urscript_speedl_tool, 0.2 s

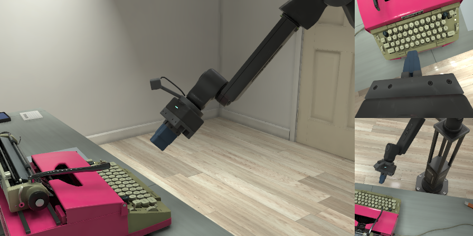R -48 325 881, -68 70 -23, -38 -6 92, 0. Camera 476, -1 29 96, 100 2 0

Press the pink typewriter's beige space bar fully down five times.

speedl(in_tool([-0.025, 0.073, 0.128, 0.09, 0.03, 0.19]), a=5)
rq_move(255)
